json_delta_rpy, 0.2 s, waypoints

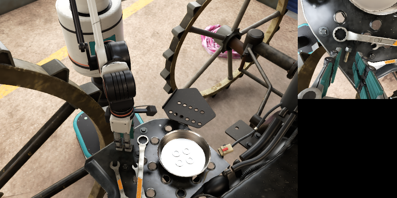R 695 -131 30, 0 0 -100, 82 -57 0, 36. Camera 1165 -289 816, -57 29 -77, 45 89 0

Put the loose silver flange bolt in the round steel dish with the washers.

{"arm": {"position": {"x": 0.8, "y": 1.1, "z": -13.1}}}
